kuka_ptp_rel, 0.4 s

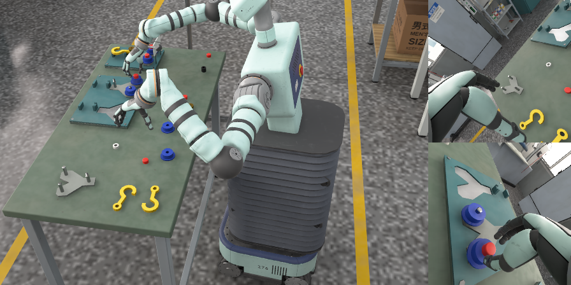R joints 84 51 -69 76 103 -57 11, 652 -136 874, 0 0 -100, 71 70 0, 32, tips 13 17 104, 18 62 105, 3 62 105. L joints -10 89 57 119 125 -107 61, 393 428 1088, 0 0 -100, -100 0 0, 81, tips 13 10 103, 18 -89 104, 3 -89 105. Torso joints 184. Base. Camera -159 1465 2022, 21 -72 -66, -96 -26 -2

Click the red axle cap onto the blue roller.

R: PTP_REL {A1 1.47, A2 -4.11, A3 0.57, A4 -6.32, A5 1.50, A6 -1.40, A7 -2.29}
R: GRIP(30.9)
R: SET_middle({middle_x 0.0, middle_y -0.9, middle_z -0.2})
L: PTP_REL {A1 0.01, A2 0.05, A3 -0.06, A4 -0.02, A5 -0.03, A6 0.05, A7 -0.01}
